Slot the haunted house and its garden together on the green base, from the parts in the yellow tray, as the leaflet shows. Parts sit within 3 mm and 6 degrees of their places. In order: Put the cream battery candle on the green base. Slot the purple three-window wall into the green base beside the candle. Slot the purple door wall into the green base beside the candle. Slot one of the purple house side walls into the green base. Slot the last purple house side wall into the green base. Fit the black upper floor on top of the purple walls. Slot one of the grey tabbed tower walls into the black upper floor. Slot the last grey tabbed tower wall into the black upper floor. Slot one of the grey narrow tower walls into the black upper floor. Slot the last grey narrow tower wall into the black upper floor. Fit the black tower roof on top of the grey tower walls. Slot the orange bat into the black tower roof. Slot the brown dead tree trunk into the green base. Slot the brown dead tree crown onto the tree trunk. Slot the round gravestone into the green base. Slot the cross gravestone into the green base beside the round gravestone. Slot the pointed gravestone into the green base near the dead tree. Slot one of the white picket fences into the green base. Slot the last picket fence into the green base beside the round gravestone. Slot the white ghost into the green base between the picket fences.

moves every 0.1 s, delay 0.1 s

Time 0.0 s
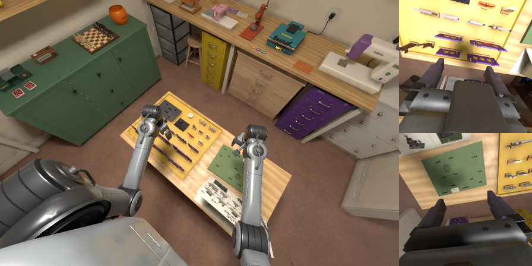C566 R559686310500600500421500562094e543634221 L451692336500600500579500438094e436649248 E539566

hold
B503500500
B510499500
B520497500
B531495500
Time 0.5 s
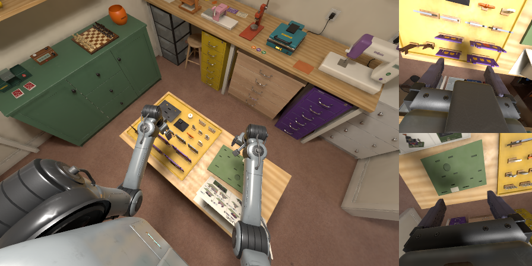C567 R558690307500600500423500563094e541638219 L451696336500600500577500437094e434653248 E539566

B541494500
B548493500
B554492500
B560491500
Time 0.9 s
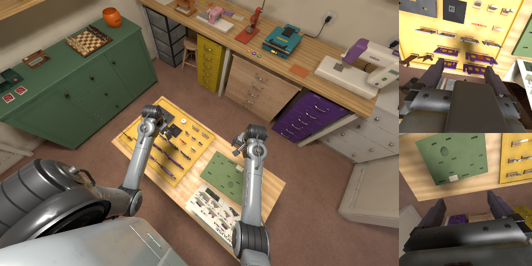C566 R560689312500600500422500563094e540638221 L452695339500600500578500437094e433652249 E539566

B564491499
B565491499
B565491500
B564491500
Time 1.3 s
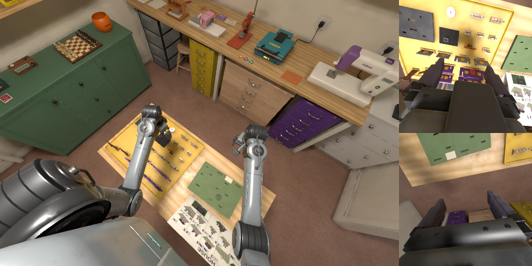C566 R557689311500600500422500563094e537637219 L449695338500600500578500437094e431652247 E539566

B561491500
B557492500
B551493500
B543494500
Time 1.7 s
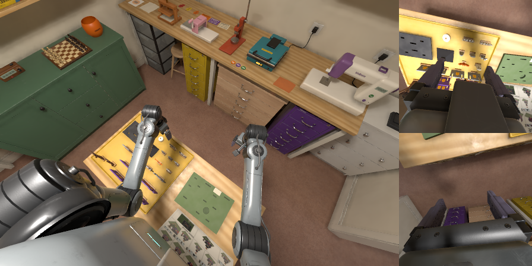C568 R560692304500600500422500563094e540641213 L452698332500600500577500437094e433655242 E539566

B534495500
B525496500
B515497500
hold
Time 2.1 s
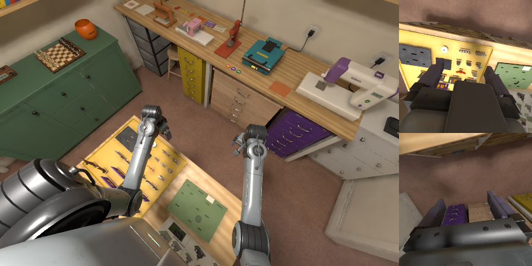C566 R554691310500600500422500563094e536639221 L446697338500600500578500437094e429654250 E539566

hold
hold
hold
hold
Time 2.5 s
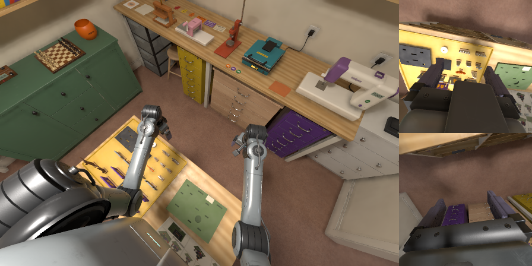C566 R552691309500600500422500563094e535639220 L444697337500600500578500437094e428654249 E539566

hold
L499501500500501500460
L495507501500504500460
L490514501500508500460
L487517501500512500500
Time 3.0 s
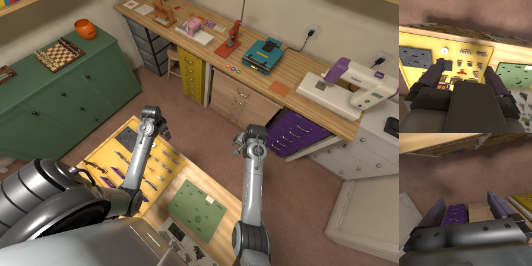C566 R552691309500600500422500563094e535639220 L443699337500600500575500434094e428654249 E539566

L486518502500516500500
L487517502500518500473
L488516502500518500500
L488515502501517500500
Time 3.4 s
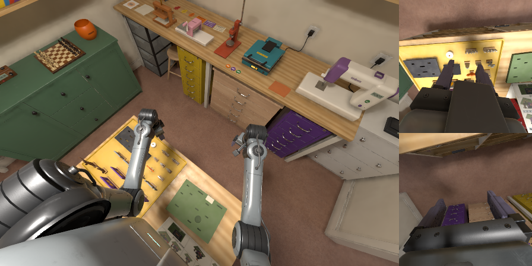C566 R552691309500600500422500563094e535639220 L437707338500600500556499417052e430654248 E539566

L488515502501518500500
L489515501500518500500
L489514501500517500500
L489514501500518500500
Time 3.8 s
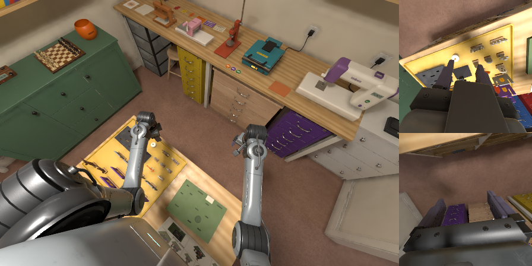C566 R552691309500600500422500563094e535639220 L432714339500600500532500405052e431654249 E539566

L489514502500518500500
L490514502500517500500
L490514502501518500500
L489514501500518500500
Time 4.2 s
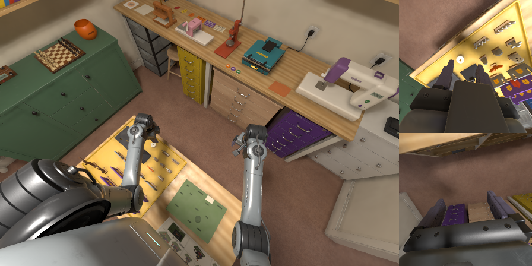C566 R552691309500600500422500563094e535639220 L427721340500600500501500400052e428654251 E539566

L489515501500518500500
L490516502501518500500
L489517501500517500500
L488518501500517500500
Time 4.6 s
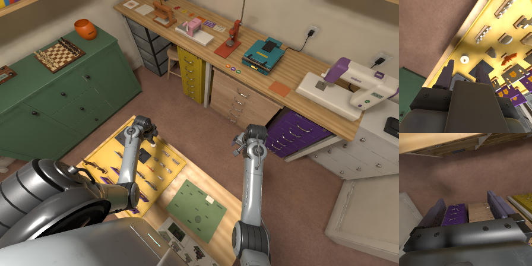C566 R552691309500600500422500563094e535639220 L423727340500600500477500403052e425654253 E539566

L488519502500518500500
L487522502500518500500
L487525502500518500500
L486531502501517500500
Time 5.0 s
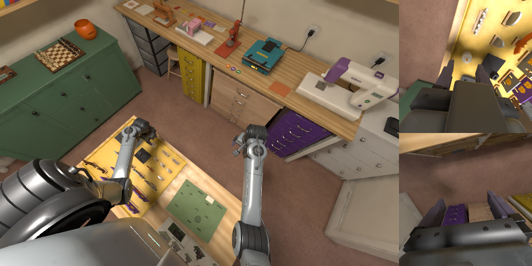C566 R552691309500600500422500563094e535639220 L417737341500600500452500412052e418653257 E539566

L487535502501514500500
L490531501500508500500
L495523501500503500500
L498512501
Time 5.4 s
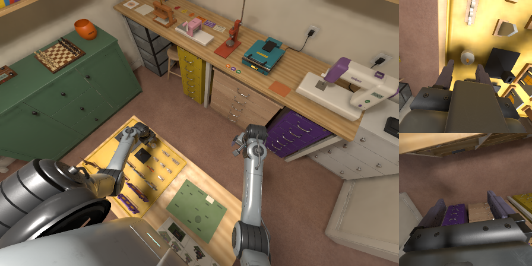C566 R552691309500600500422500563094e535639220 L412751342500600500437500422052e409650267 E539566

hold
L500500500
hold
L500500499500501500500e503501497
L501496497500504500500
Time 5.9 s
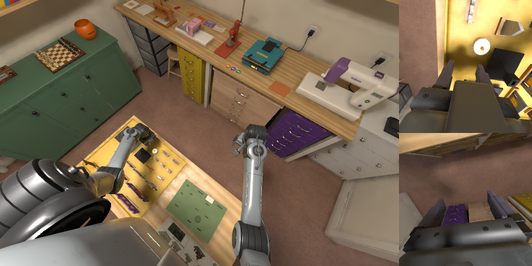C566 R552691309500600500422500563094e535639220 L412752342500600500437500422052e409650267 E539566

L502493495500507500500
L502494494500512500500
L502496493500516500500
L502498494500517500500
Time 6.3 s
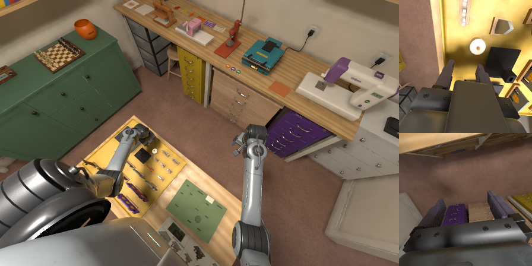C566 R552691309500600500422500563094e535639220 L413750340500600500429500430052e408651264 E539566

L502499494500517500500
L502499494500518500500
L501499494500518500500
L502500495500517499500
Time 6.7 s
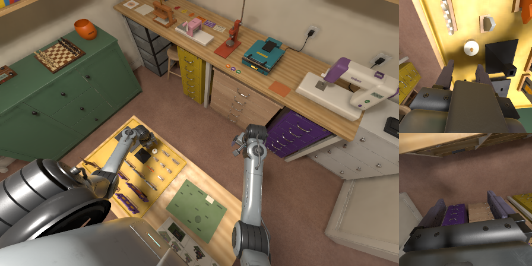C566 R552691309500600500422500563094e535639220 L414750337499600500413500451052e404649263 E539566

L502500495500517499500e494498499
L502500495500517500500
L502500494500517500500
L501500495500518500500
